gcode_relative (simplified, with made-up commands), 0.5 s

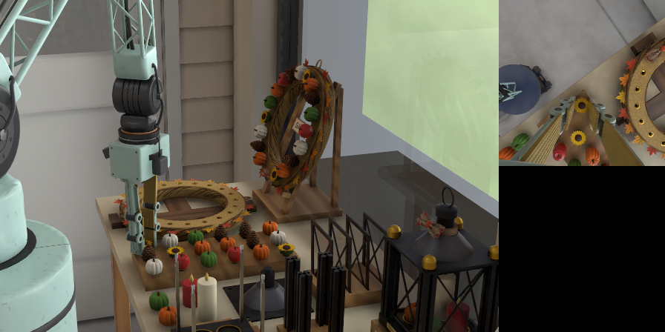R 561 -351 56, -1 0 -100, 71 -70 -1, 35. Base. Camera -1123 -53 858, 89 -29 -35, -31 -95 1

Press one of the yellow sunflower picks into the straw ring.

G91 G1 X0.2 Y0.1 Z18.6 A0.1 B0.1 C0.0 S0.3
